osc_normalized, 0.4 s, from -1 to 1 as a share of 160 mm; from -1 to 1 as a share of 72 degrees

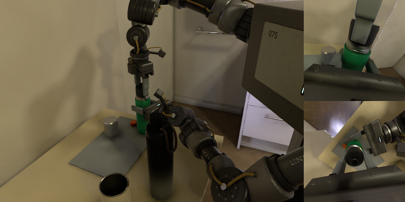R 462 -306 200, 1 1 -100, -37 93 0, 48. L 470 -317 127, 58 -80 -14, -81 -59 0, 60. Base. Camera 541 475 580, -13 -87 -48, -98 17 -4

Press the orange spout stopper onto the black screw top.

[0.000, 0.000, 0.000, 0.000, 0.000, 0.000, -0.16, -0.003, -0.002, 0.000, 0.000, 0.000, 0.000, 0.10, 0.000, 0.000, 0.000]
